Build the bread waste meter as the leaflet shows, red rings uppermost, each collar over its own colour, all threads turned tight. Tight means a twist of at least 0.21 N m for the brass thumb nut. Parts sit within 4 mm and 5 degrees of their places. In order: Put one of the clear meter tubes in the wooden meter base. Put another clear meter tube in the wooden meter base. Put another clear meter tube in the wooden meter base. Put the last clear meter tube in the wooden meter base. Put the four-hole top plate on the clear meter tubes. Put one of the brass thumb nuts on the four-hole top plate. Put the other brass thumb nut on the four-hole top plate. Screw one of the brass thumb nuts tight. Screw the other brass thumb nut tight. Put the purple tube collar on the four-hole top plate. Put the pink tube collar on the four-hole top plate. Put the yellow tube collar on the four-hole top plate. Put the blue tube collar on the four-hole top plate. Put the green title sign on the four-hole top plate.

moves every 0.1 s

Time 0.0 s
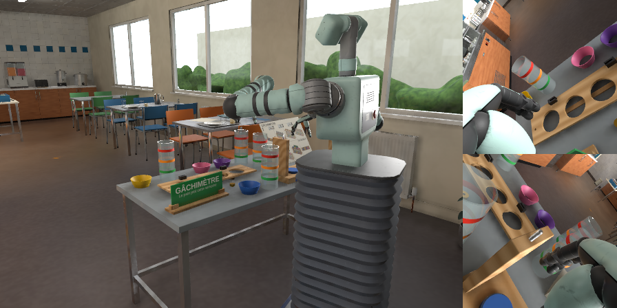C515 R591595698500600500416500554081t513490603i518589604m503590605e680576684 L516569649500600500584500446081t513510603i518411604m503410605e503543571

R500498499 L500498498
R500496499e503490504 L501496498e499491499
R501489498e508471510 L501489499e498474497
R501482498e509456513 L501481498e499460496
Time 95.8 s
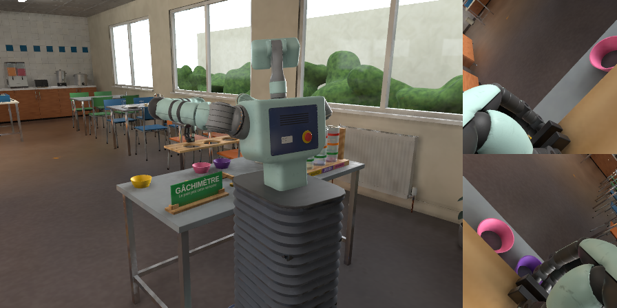C515 R498597722505600495436507576015t513525604i519552604m504553604e580573687 L446597677505600494564492424015t512475604i514447605m504447605e427546593

R512456490498499498500 L512456490498500498500
R511460490498499498500 L511460491
R509467492498500499500 L509468492498500499500
R506480495 L506481495
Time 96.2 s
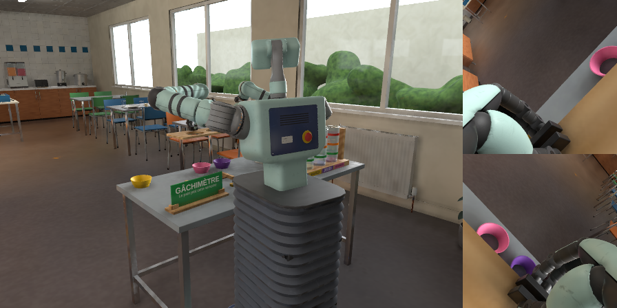C515 R503580718506600493436510576015t514525604i519552604m504553604e583564689 L451580674506599492564490424015t512475604i514447605m504447605e428536592

R502492498 Li502521491
L500497499
Li500520491
L501497499i493515494m500509497
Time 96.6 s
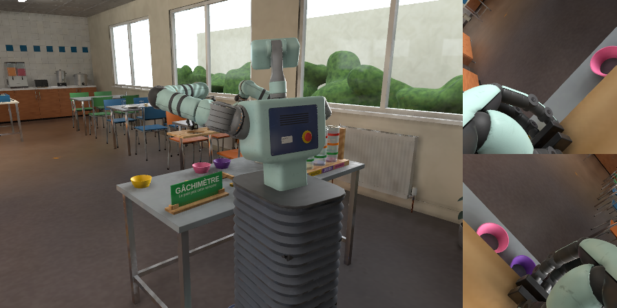C515 R503579718507599492436510576015t514525604i519552604m504553604e583563689 L450580674506599491565489425015t513476604i527449604m504448604e428535592

B500496500
B501489500
Lt505468485i496518492m500509496 B501482500
Li498520492 B502474500
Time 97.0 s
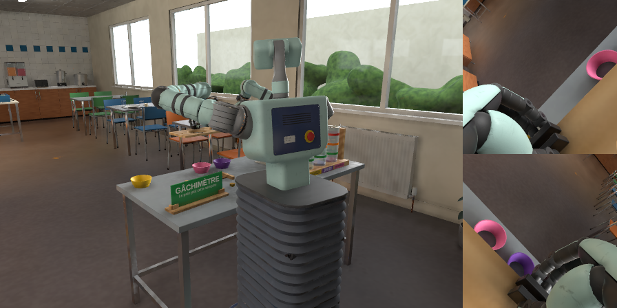C515 R506579720507599493436510576015t514525604i519552604m504553604e586563692 L453579676507599492564489424016t510475604i518447605m503447605e432535595

B502467500
B502460500
Lt505468484i495518492 B503454500
B504449500
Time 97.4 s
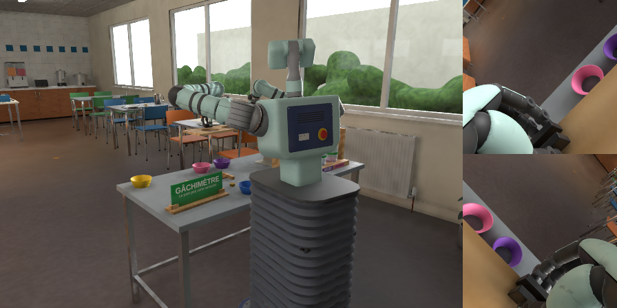C515 R523579732507599492436510576015t514525604i519552604m504553604e601563702 L471579688507599492564489424016t512475604i521447605m503447605e446535605

B504444500
B504439501
Lt506468484i498520491 B504436501
R504497500499499500500 B504434500
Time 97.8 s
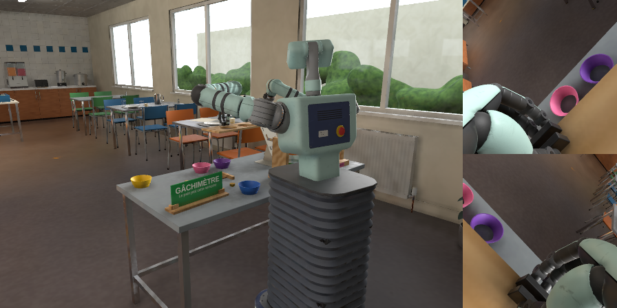C515 R542579746507599492436510576015t514525604i519552604m504553604e622563717 L490579702507599492564489424016t511475604i520447605m503447605e468535620

R502497499 B504432500
Li493518492 B504431500
B505430500
B505431500
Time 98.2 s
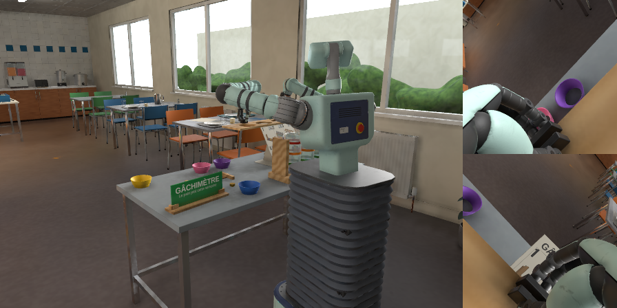C515 R568579764507599492435511575015t514525604i519552604m504553604e647562735 L515579719506599491565489424016t512475604i519447605m503447605e493535638

Lt506468484i498520491 B504433500
B504436500
L500497497500500499500 B504439500
R500497497500500499500 B504443500
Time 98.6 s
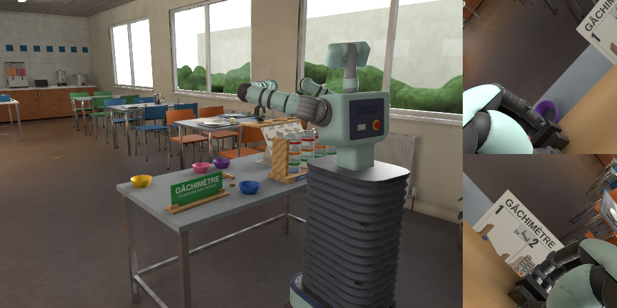C515 R594579783507599492435511575015t514525604i519552604m504553604e671562752 L542579738507599491564489424016t512475604i516447605m503447605e516535655

B503448500
B503453500
B503460500
B502466500
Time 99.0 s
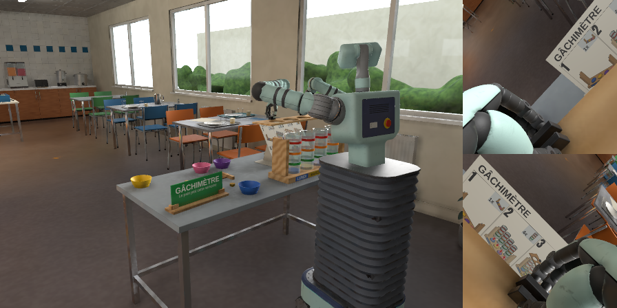C515 R611579795507599492435511576015t514525604i519552604m504553604e688562765 L558579750507599491564489424016t512475604i516447605m503447605e534535667

B501473500
B501480501
B501488500
hold
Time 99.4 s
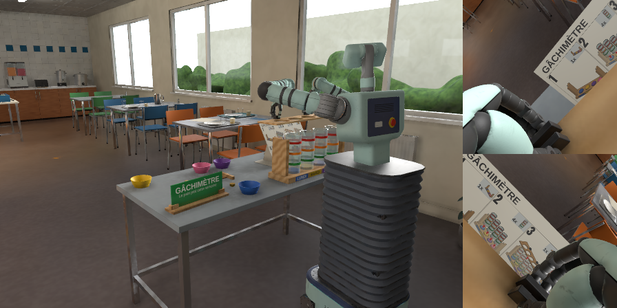C515 R617579799507599492435511576015t514525604i519552604m504553604e695562770 L565579755507599491564489424016t512475604i516447605m503447605e541535672

hold
hold
L500498498
R502498499
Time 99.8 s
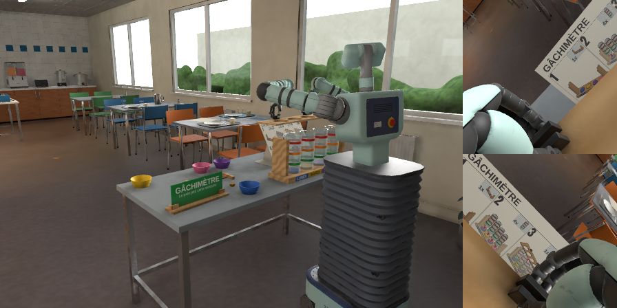C515 R616579798507599492435511576015t514525604i519552604m504553604e695562770 L563579754507599492564489424016t512475604i516447605m503447605e541535673

hold
hold
hold
hold
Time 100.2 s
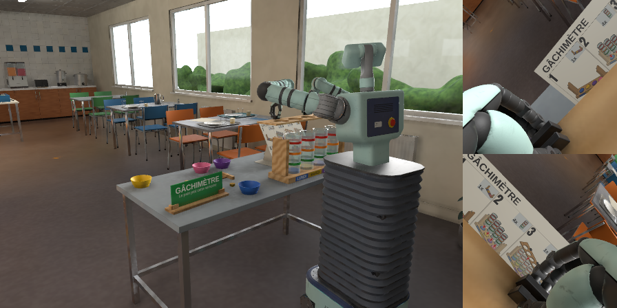C515 R616579799507599492435511576015t514525604i519552604m504553604e695562770 L564579754507599491564489424016t512475604i515447605m503447605e541535673

R500494498 L500495498500500500500
R501487498t502532484i497482493e502483499 L501488498e503490500
R502479498e504470497 L502479498e505480499
R503472497e503466495 L502472497e506476498
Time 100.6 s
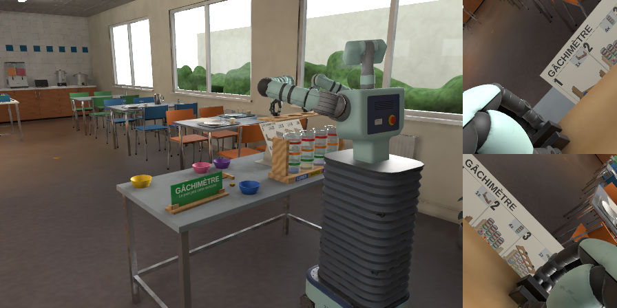C515 R616574799507599492435511575015t513525604i516553605m504553605e696555770 L564575754507599492564489424016t512475604i515447605m503447605e542530672

R502472497500500500500e501468495 L502472497500500500500e506477499
R501477499e499473495 L500477498e506480500
R500481500e498477495 L499481499e505482500
R500482501e499478495 L499482500e505483500
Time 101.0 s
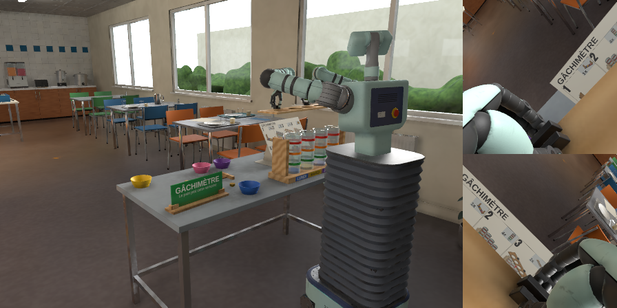C515 R616564798507599492435510575015t512525604i516553605m503553605e697542768 L564564754507599492564489424016t513475604i515447605m503447605e545520671

R501482500e499478496 L500482500e504483500
R501482499e498480496 L500483499t504468484e504484500
R501485499e498482496 L501485498e504487501
R501491499e499485496 L500490498e503490501
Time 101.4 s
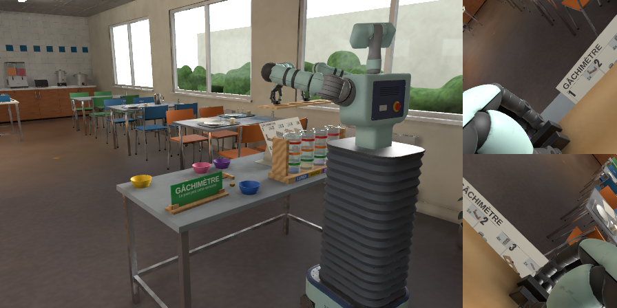C515 R616557799507599492435511575015t512525604i516553605m503553605e697533766 L564557754507599492564489424016t512475604i515447605m503447605e546513670

hold
L500499499
L500500499
hold
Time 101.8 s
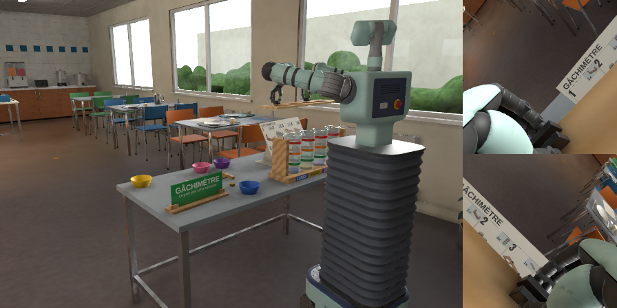C515 R616557799507599492435511575015t513525604i516553605m503553605e698531765 L564557754507599492564489424016t512475604i515447605m503447605e546512670

hold
R510509489 L509508488
R519522480 L518521479
R523527476501500501500 L521527476501500501500
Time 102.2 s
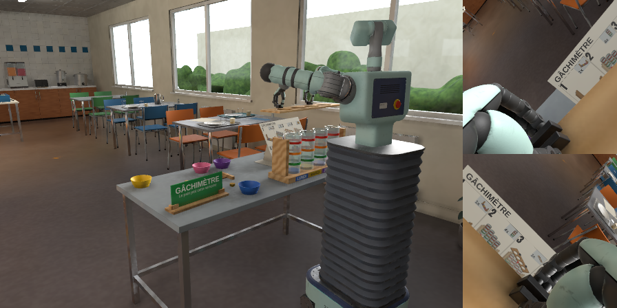C515 R621564794507600493435510575015t513525604i516553605m503553605e703534766 L569564749506599492564490424016t512475604i515447605m503447605e545513669

R523529476t502531484i501481492 L522529476
R523530476500501500500 L522530476
R522530477 L521530477500500500500
R517530482500500500500 L516529481
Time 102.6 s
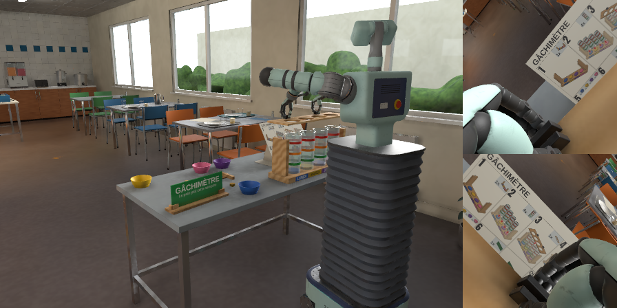C515 R631578784505600494435508576015t512525604i516553605m503553605e716542764 L578578740505600494563492423016t512475604i515447605m503447605e543518667

R512526487 L511526486500500500500
R507515492 L506515492
L501503497
L500499498
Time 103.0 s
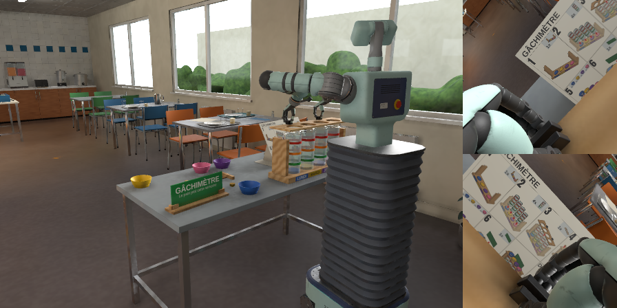C515 R633585782505600494435508576015t512526604i516553605m503553605e720546763 L580584738505600494563492423016t512475604i515447605m503447605e543522668

hold
R500498499 L500499498
R500505499 L499506498t503468484
R500511499 L499512499
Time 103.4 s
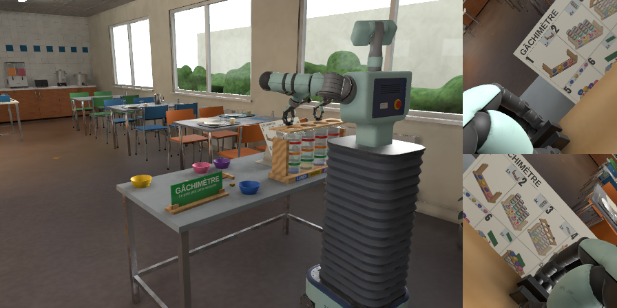C515 R633587782505600494435508576015t512525604i516553605m503553605e720547763 L580587738505600494563492423016t512475604i515447605m503447605e543523668

R501510499 L499510499
R501506499 L500506498
R500502499 L500503498
R500500498 L499501497
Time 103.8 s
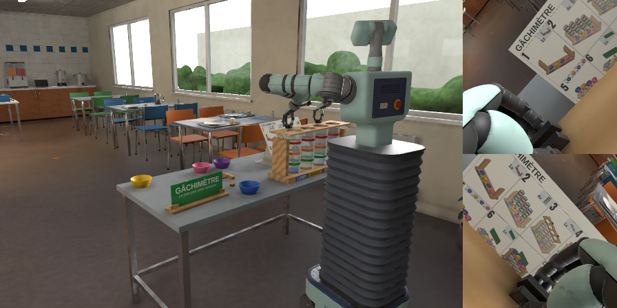C515 R633590782505600494435508576015t512525604i516553605m503553605e720549762 L580590738505600494564492423016t512475604i515447605m503447605e543526668

R502500498 L500500498
R503500499 L501500498
R502501500 L501501499
R501501501 L501501500
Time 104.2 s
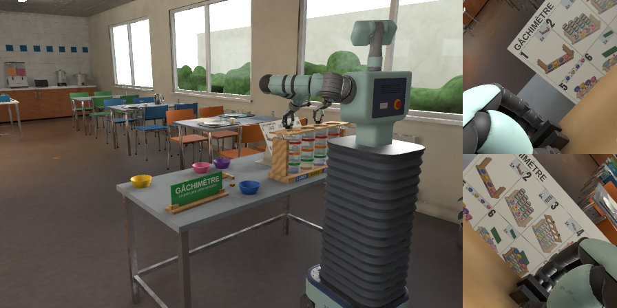C515 R633591782505600494435508576015t512526604i516553605m503554605e721550762 L580591738505600494564492423015t512474604i515447605m503446605e543527669

R500501501 L499501500
R500502499 L498502498
R500502498 L499501498
R502501498 L501501498
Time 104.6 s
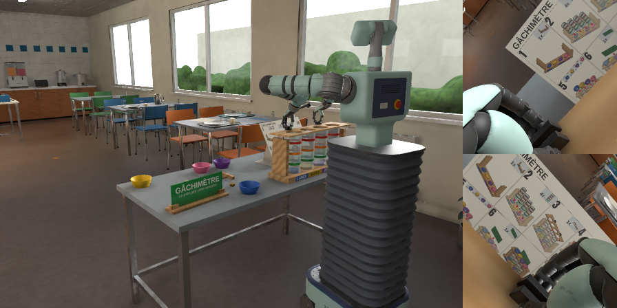C515 R632592782505600494435508576015t512526604i516553605m503554605e720551762 L580593738505600494564492423015t512474604i515447605m503446605e543528669

hold
R501499499 L500498498
R501499499
Rt501530485m500490496
R501498499 L500496498
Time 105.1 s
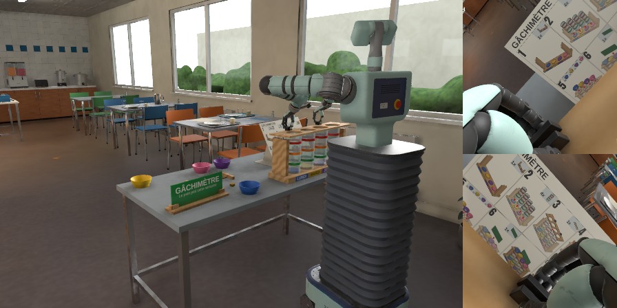C515 R633593782505600494435508576015t512526604i516553605m503554605e720551762 L580593738505600494564492423015t512474604i515447605m503446605e544528669

R501493499 L500492498
R502488499 L500487498
R502486499 L500485498
R501486499 L500485498
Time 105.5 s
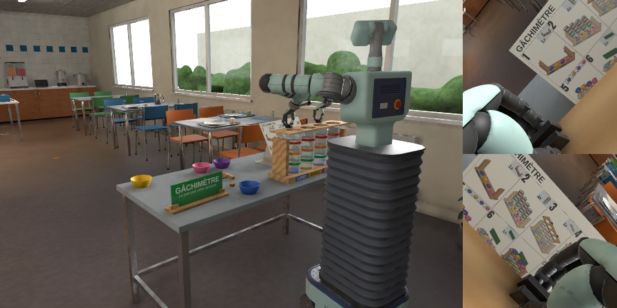C515 R633589782505600494435508576015t512526604i516553605m503554605e720549762 L580589738505600494564492423015t512474604i515447605m503446605e543526668

R501489499 L500490498
hold
L499497499
hold
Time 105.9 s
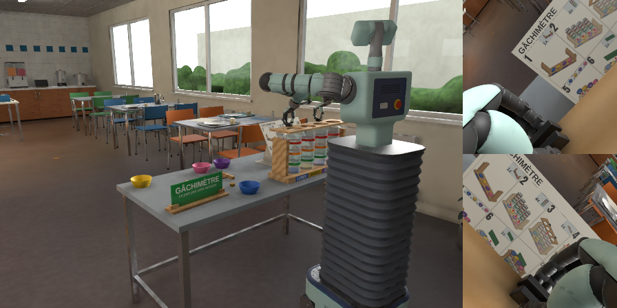C515 R633587782505600494435508576015t512526604i516553605m503554605e720548763 L580587738505600494564492423015t512474604i515447605m503446605e543524668

R501498500
R501500500501500500500 L500500499501500501500
R501502499501500501500 L500502499
R502503499 L500503498
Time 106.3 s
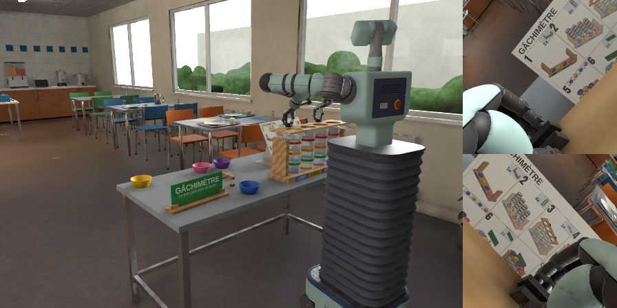C515 R633589782504600495435506576015t512526604i516553605m503554605e721549762 L580589738504600495564493423015t512474604i515447605m503446605e543525668

R501503499 L500503498
R501502498 L500502497
R502500498 L500500497
R502499499 L501499499
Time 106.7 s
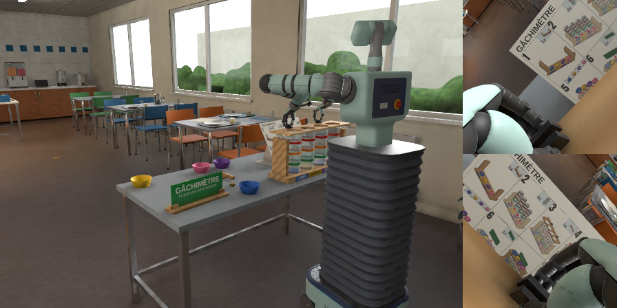C515 R633590782504600495435506576015t512526604i516553605m503554605e721550762 L580590737504600495564493423015t512474604i515447605m503446605e543526668

R503499501 L501498501
R501499502 L499498501
R499498501 L498498500
R499498498 L497498498
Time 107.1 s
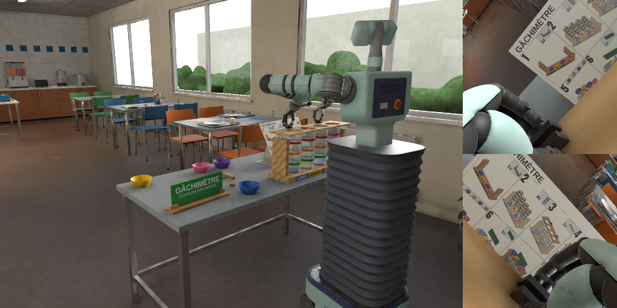C515 R633590782504600495435506576015t512526604i516553605m503554605e721550762 L580591738504600494564493423015t512474604i515447605m503446605e544527669

R500499496 L498498496
R502499497 L501498496
R503498498 L502498497
R503498500 L502498500
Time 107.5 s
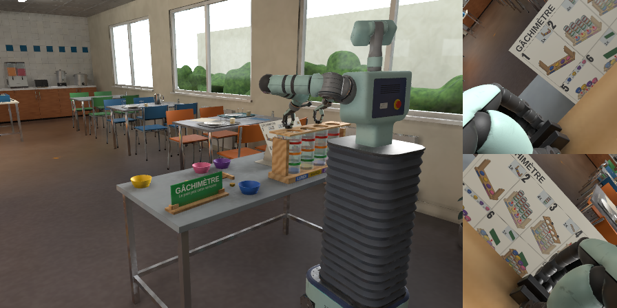C515 R633591782504600495435506576015t512526604i516553605m503554605e721550762 L580591738504600495564493423015t512474604i515447605m503446605e543527669

R502499502 L501499501t502469484i501522491m500509496
R501499501 L499499500
R499499499 L498499498i499519492
R499500498 L499500497500500500500i495514495m500509497
